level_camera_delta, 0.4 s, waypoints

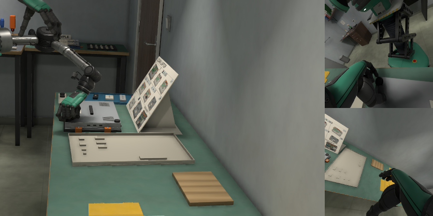R -373 216 1495, 0 100 0, 100 0 -6, 96, tips 15 -12 123, 21 106 124, 4 106 125, -13 107 122, -28 104 102. L -339 620 1855, 0 100 0, 68 0 73, 16, tips 18 -25 107, 17 -68 108, 6 -43 72, -10 -41 63, -21 -39 57. Base. Camera 658, 2 27 96, 100 -8 0

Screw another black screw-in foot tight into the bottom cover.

R500499500500500500500 L501499504500398499499t500500500i500500500m500499502r500500503l501500502 B500500500
